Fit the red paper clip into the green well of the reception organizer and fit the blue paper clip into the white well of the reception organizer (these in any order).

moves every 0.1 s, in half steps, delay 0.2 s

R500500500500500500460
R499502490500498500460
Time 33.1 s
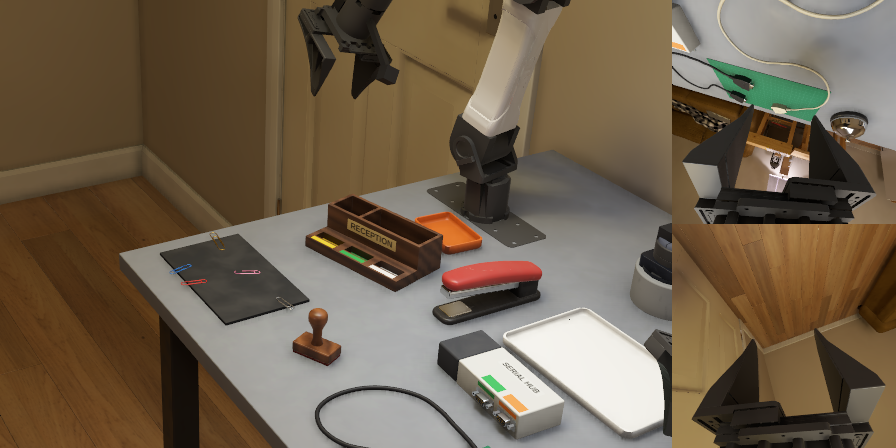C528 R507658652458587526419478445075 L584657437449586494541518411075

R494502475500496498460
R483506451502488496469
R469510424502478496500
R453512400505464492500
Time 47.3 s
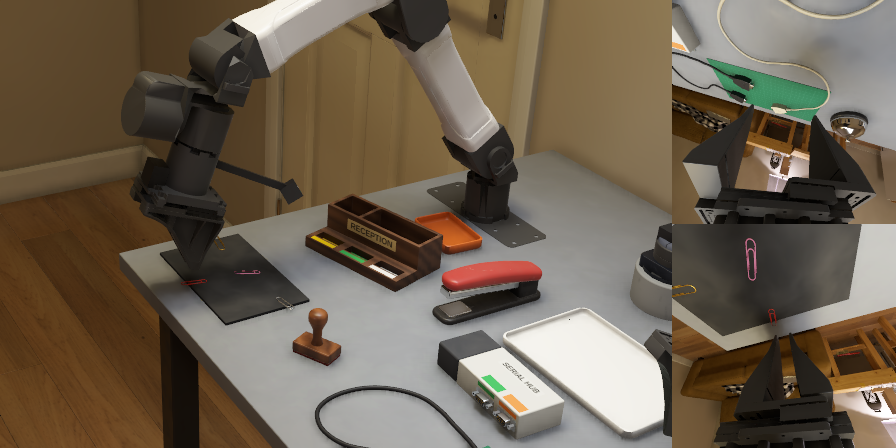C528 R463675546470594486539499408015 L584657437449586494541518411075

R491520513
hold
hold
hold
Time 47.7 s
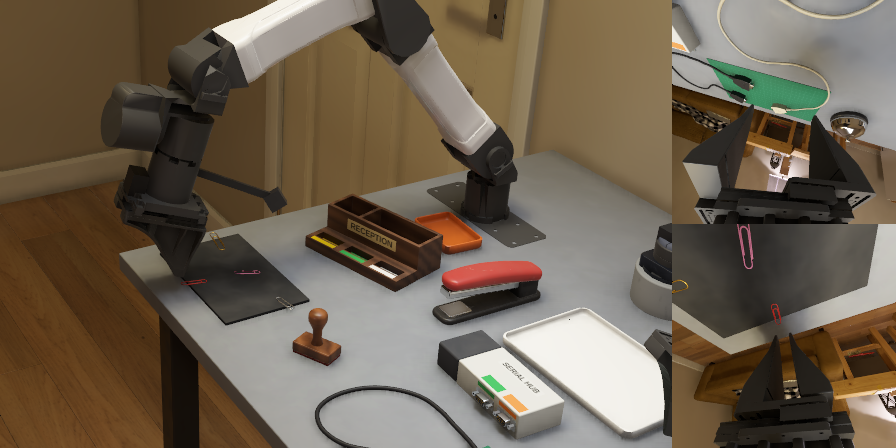C528 R459678546471595489534500406015 L584657437449586494541518411075

hold
hold
R495514510
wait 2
R505526512509506493500
R515536513511508489500
R517540515511510487500
R517540513511510489500
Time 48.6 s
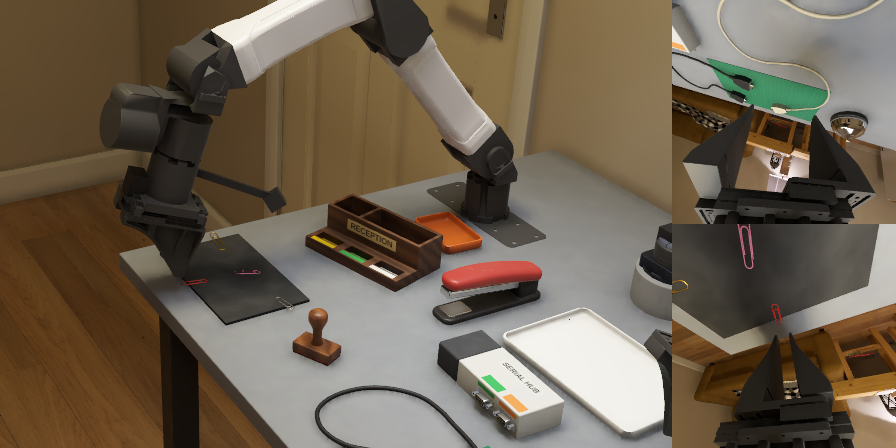C528 R459678547472595490534500406015 L584657437449586494541518411075

R515536513
R511530513509508493500
R511530513509506493500
hold
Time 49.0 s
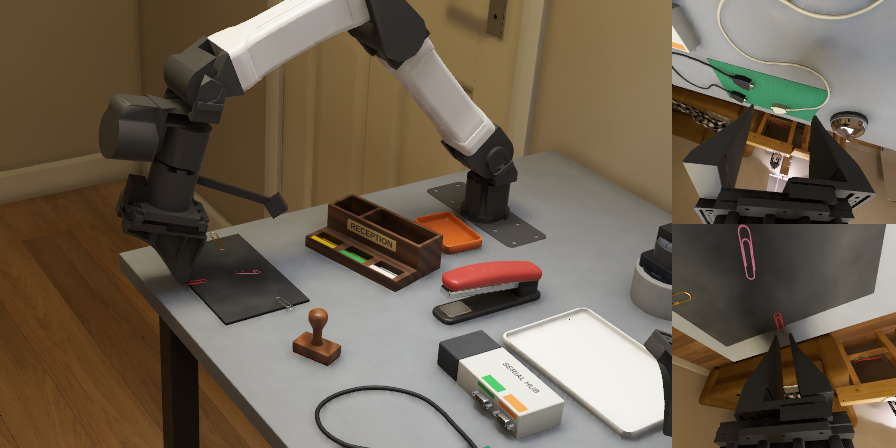C528 R461680547474596492532501405015 L584657437449586494541518411075

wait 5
R502530502504502494500
R492532495500500498500
R490534493
R490532493
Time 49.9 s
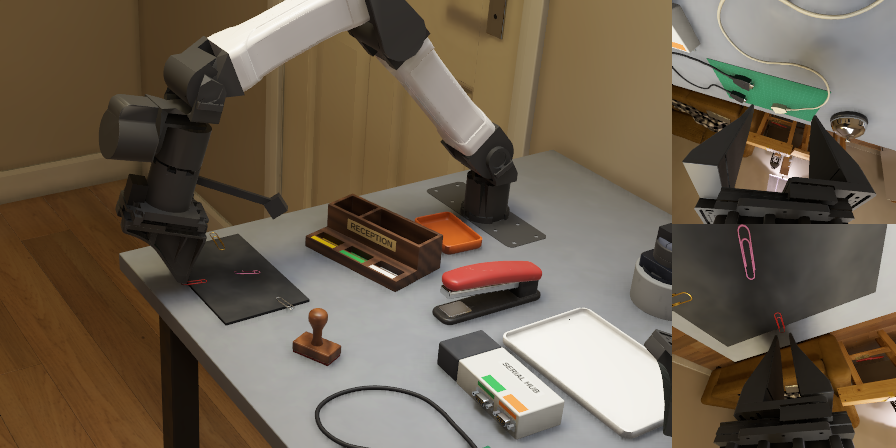C528 R460680547474596493531501405015 L584657437449586494541518411075

R490528493500498500500
R490526493
R492526495
hold
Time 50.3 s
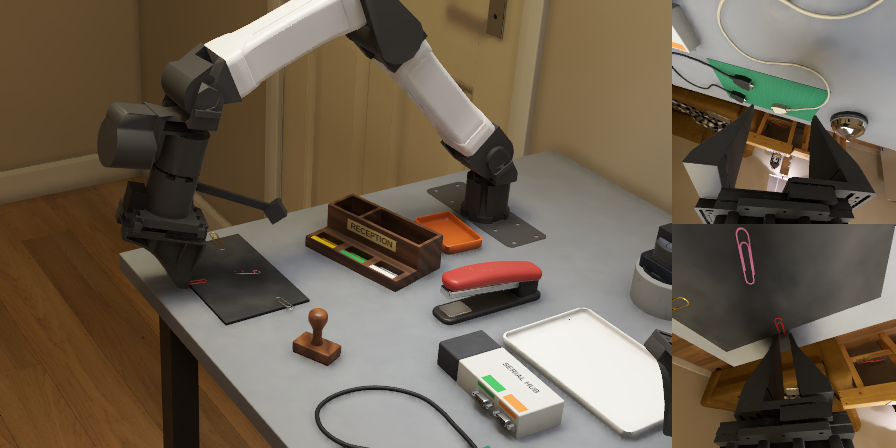C528 R461682547475597493531501405015 L584657437449586494541518411075

R494526496
hold
hold
hold
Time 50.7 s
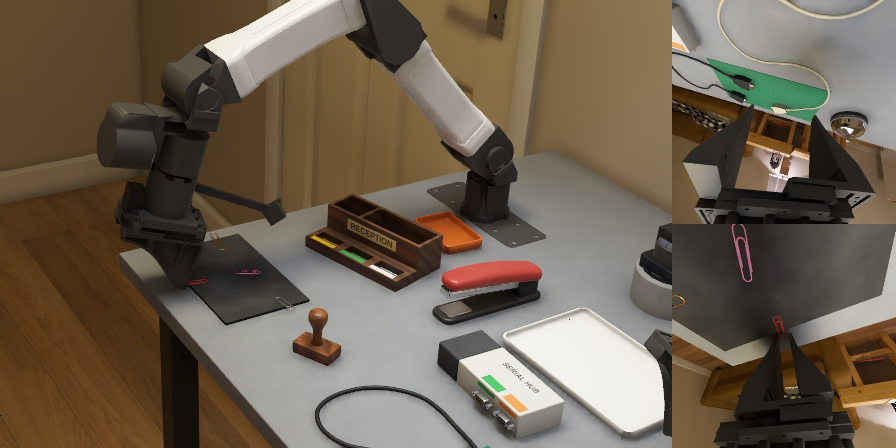C528 R460683547474596493531501405015 L584657437449586494541518411075

hold
R506510504502500496500
R513498509502500494500
R513494509
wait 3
R510496505502500496500
hold
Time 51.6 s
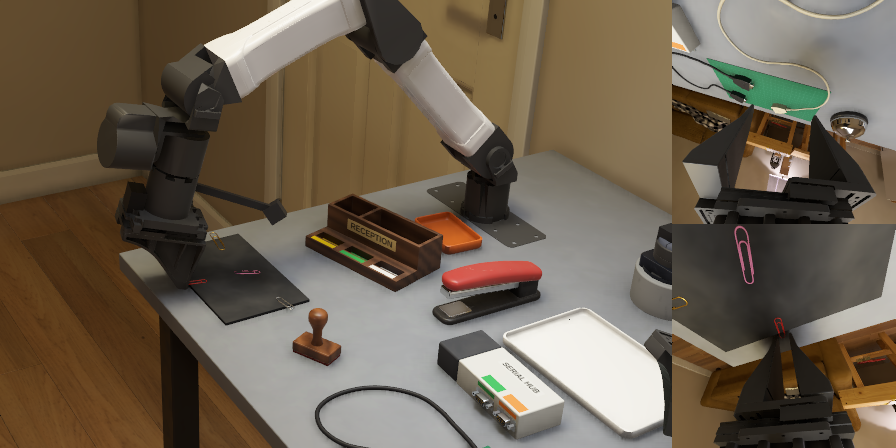C528 R461682547475597493531501405015 L584657437449586494541518411075

hold
R508494505502500496497
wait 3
R508494505502500496497
hold
R506494502500500498497
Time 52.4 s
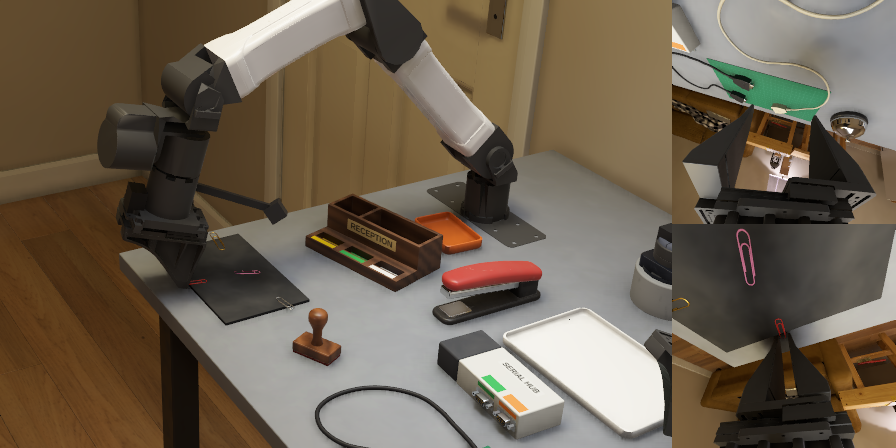C528 R461682547475597493531501405012 L584657437449586494541518411075

hold
R506496502500500498507
hold
hold
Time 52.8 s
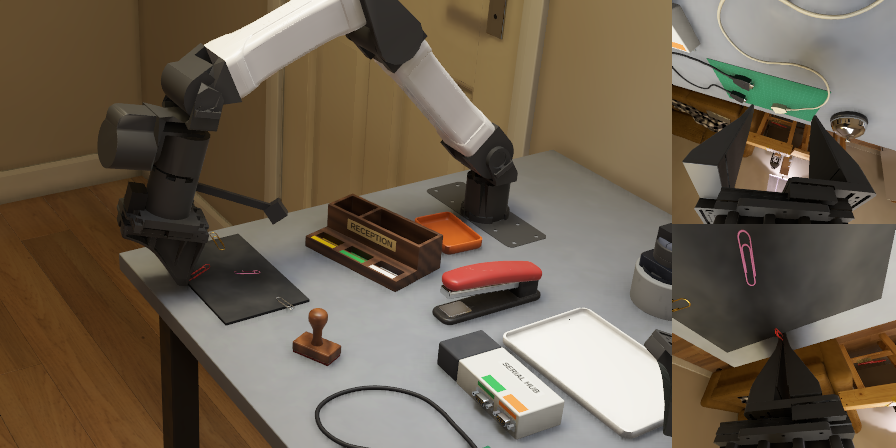C528 R461682548476597494531502405001 L584657437449586494541518411075

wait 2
R504474500498500502500
R500454498495500508500
R498438498493500510500
R496426496493500514500
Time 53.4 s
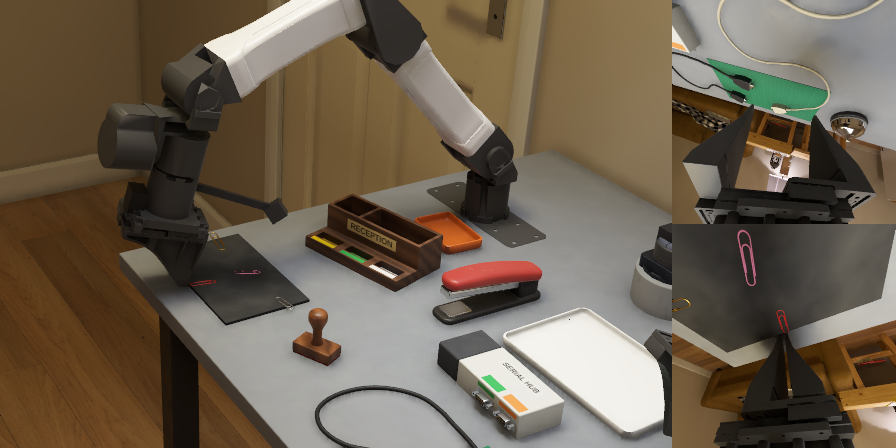C528 R461682548476597494531502405005 L584657437449586494541518411075

R494420496491500513500
R496424496491500513500
R498438498
hold
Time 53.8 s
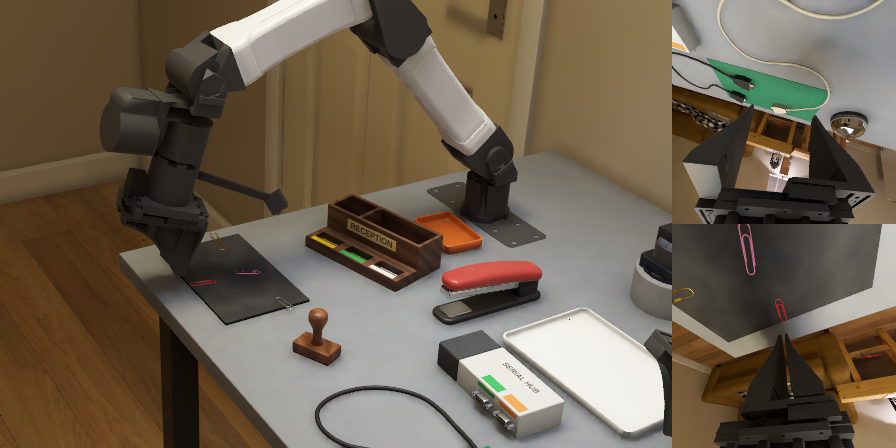C528 R460677547472596491531501405005 L584657437449586494541518411075

hold
hold
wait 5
R516490499501498488510
R528512498506496472500
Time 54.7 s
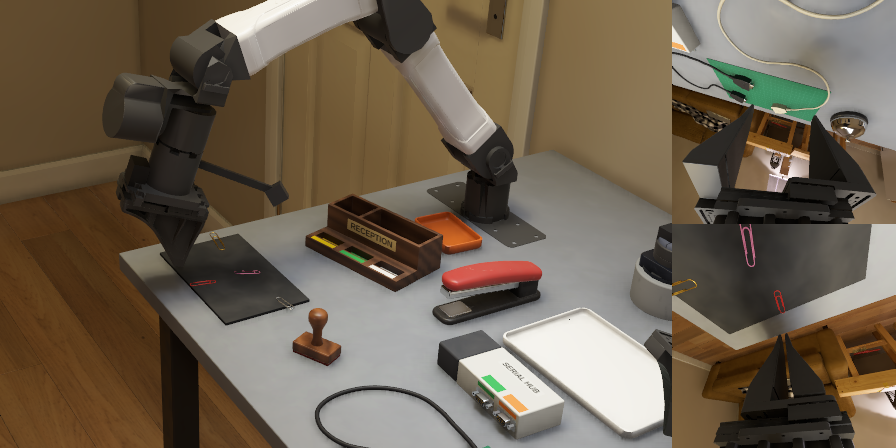C528 R460675547470595490531500405005 L584657437449586494541518411075

R540522501511494459500
R548538503514492449500
R559554512516492447500
R563550519515494453500
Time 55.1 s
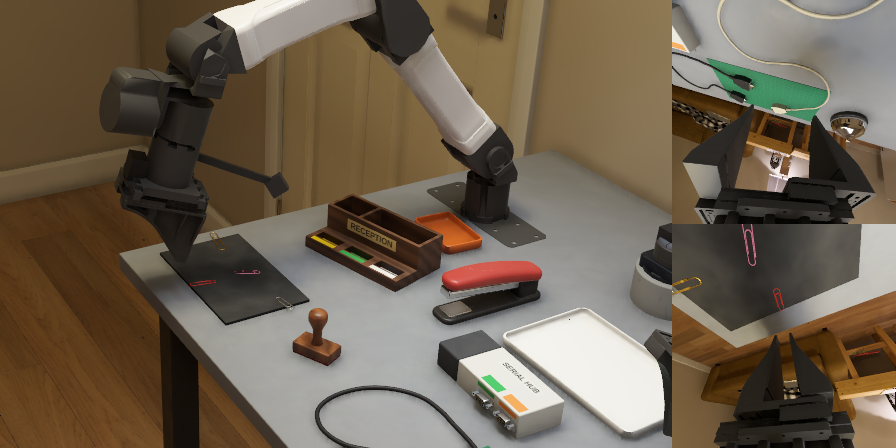C528 R460672546473596490531499405015 L584657437449586494541518411075

hold
R533514510506496478500
hold
hold
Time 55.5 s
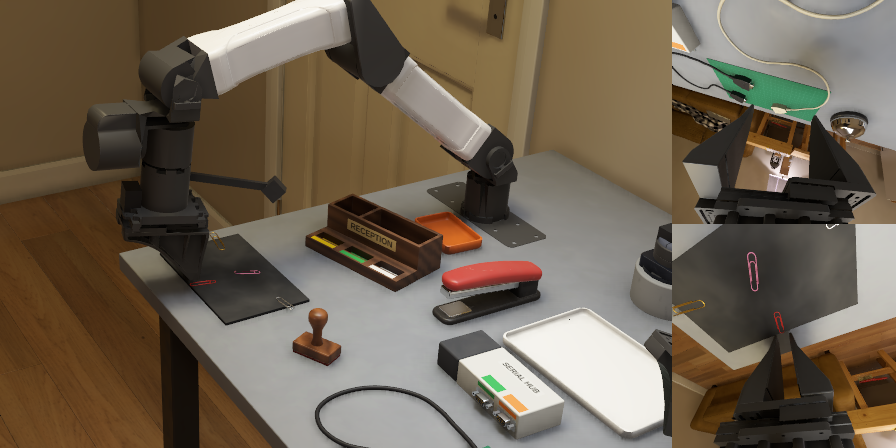C528 R465679547492600496533499406015 L584657437449586494541518411075

hold
hold
hold
R500522506502500494500
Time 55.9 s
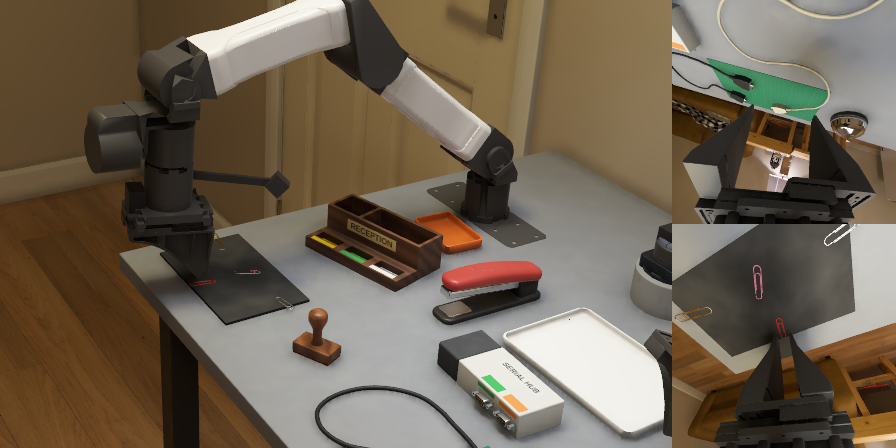C528 R467678548495600497533499406015 L584657437449586494541518411075

R495532512504504494500
R495536514
R497538514505504492500
R497536512
R499534510505504492500
R501536508
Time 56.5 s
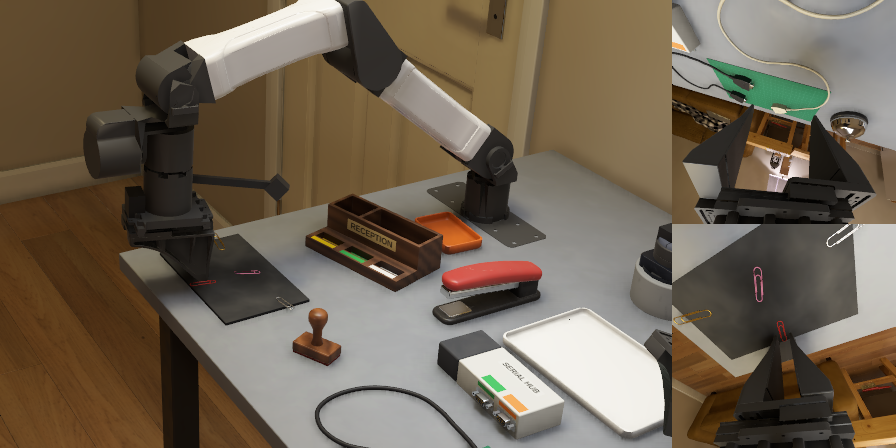C528 R467680548496600498532499405015 L584657437449586494541518411075

R502536506505502492500
R502536506505502492500
R503538508505502492500
R503538508
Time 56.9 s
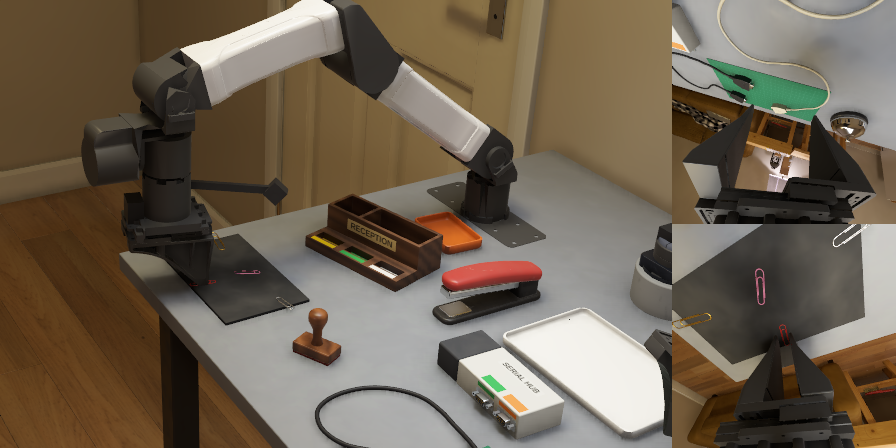C528 R467682549498600499532500405015 L584657437449586494541518411075

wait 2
R503538508505502492497
hold
R504538506505502492497
hold
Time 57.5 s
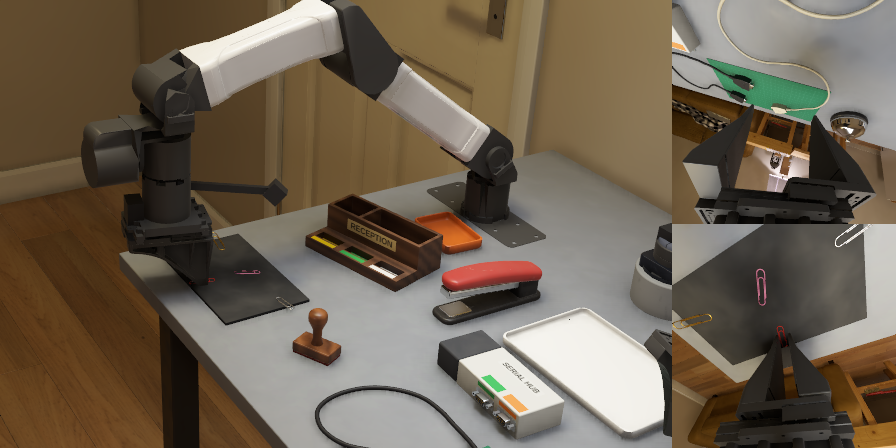C528 R467682549498600499532500405012 L584657437449586494541518411075

R504538506505502492497
hold
hold
hold
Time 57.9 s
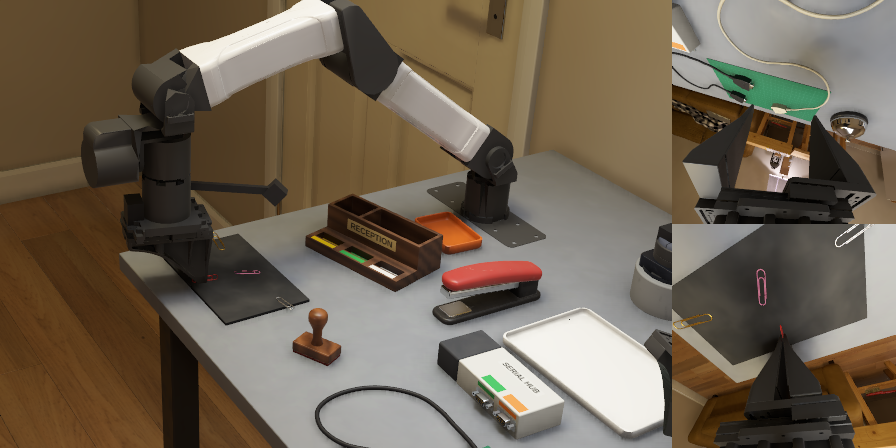C528 R467682549498600499532500405001 L584657437449586494541518411075

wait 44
R500514502500502498500
R490472497495502508500
R486446495491502513500
R484434495491502515500
R482426493489502517500
R482424493489502519500
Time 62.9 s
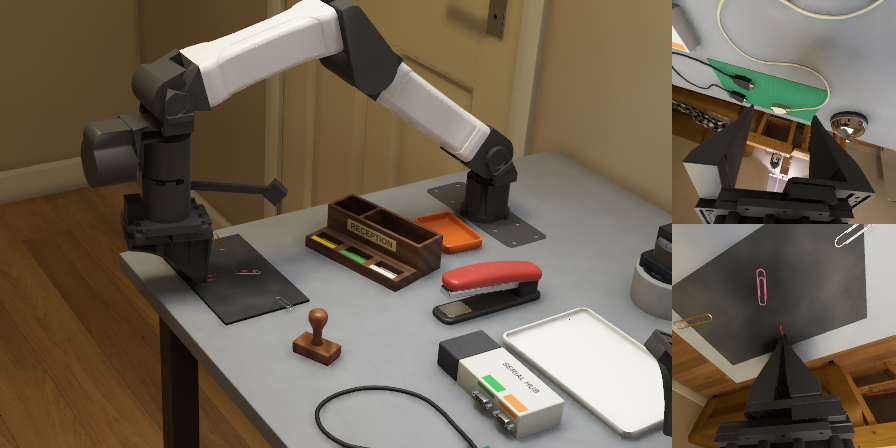C528 R467682549498600499532500405001 L584657437449586494541518411075

R484430495
hold
hold
hold
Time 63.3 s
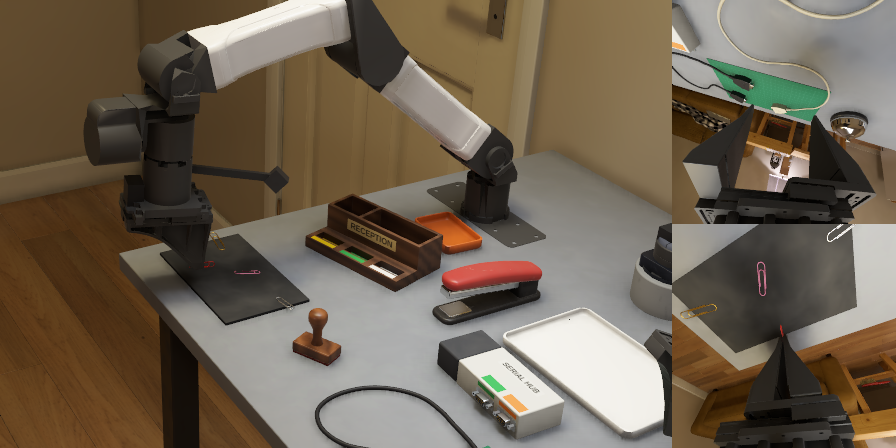C528 R466676549493600496532499405001 L584657437449586494541518411075

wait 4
R500468494495492510500
R513468491495480512500
R530466494493462514500
R544462501491444517500
R556460502486422523500
